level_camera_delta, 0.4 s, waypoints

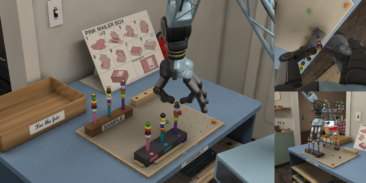R 149 740 1254, 8 100 -1, 98 -8 -19, 17, tips 0 -22 157, 30 95 176, 0 18 160, -30 95 176. Camera 919, 1 49 87, 100 -1 0

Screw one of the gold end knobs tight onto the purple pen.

R500498501500403500506t500498501i500528483m500503500r500526484
